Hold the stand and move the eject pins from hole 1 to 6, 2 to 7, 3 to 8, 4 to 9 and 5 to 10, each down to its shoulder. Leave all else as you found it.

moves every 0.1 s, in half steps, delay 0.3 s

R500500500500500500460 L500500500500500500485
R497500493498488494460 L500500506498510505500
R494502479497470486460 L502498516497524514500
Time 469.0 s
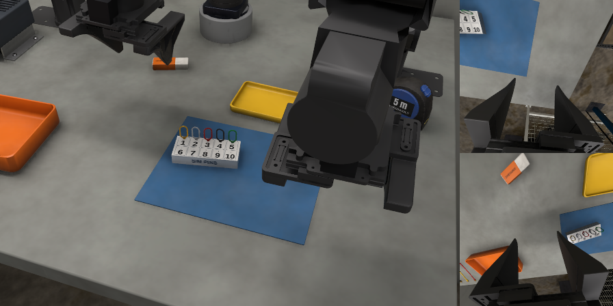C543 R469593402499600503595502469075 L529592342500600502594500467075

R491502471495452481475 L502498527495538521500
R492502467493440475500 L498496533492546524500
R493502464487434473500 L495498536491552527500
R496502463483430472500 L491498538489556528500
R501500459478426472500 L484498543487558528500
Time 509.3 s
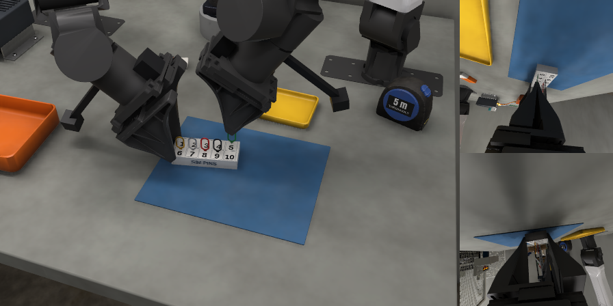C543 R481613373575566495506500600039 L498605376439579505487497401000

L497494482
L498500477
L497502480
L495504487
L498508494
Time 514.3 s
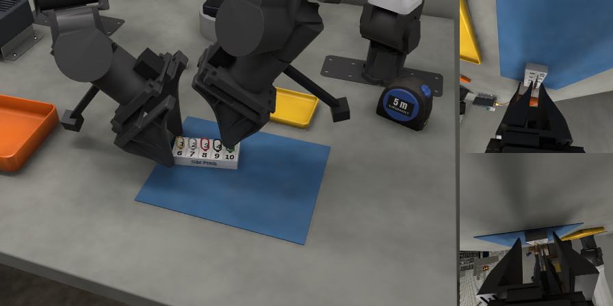C543 R481613373575566495506500600060 L498606371439579506487497401014

R470432499498500511500 L529438491496500489500
R464428501498500516515 L534434493496500484540
R462428502499500520500 L538438494497500480540
R465438505502500521500 L535446497498500477540
R475458507503498520500 L529456497497500480533
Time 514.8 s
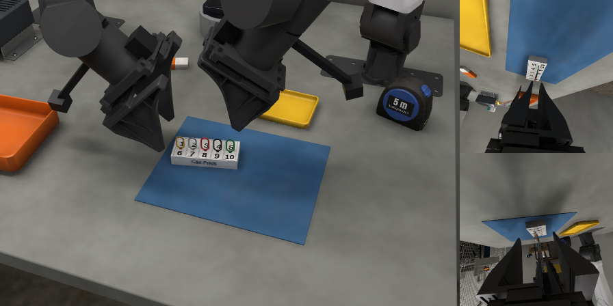C543 R477602373571570495506501600061 L502595370444583505487497401014

R483474506504498516500 L520470497498500484500
L510486498
R496498500501500504500
hold
hold
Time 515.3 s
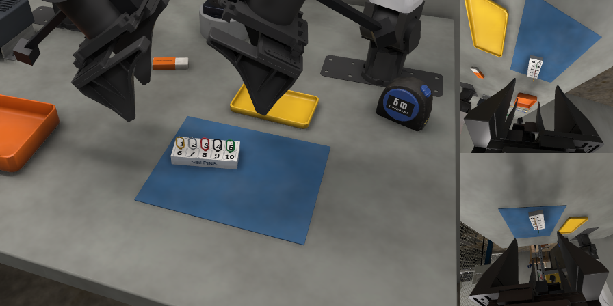C543 R471592374560580496506500600075 L509585370457590503487497401075

hold
hold
hold
hold
hold
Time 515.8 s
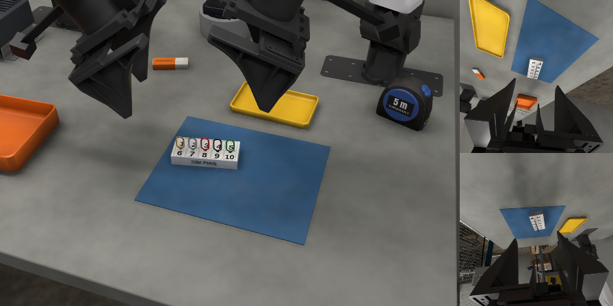C543 R471592374560580497506500600075 L509585370457590504487498401075

hold
hold
hold
hold
hold
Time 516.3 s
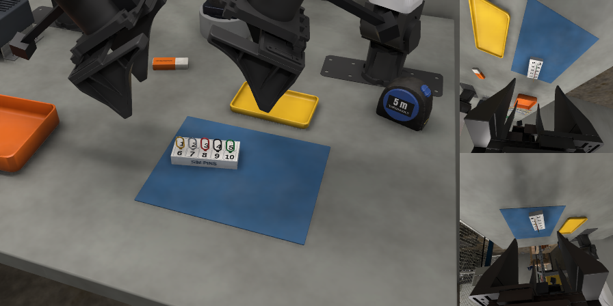C543 R471592374560580497506500600075 L509585370457590504487498401075

done
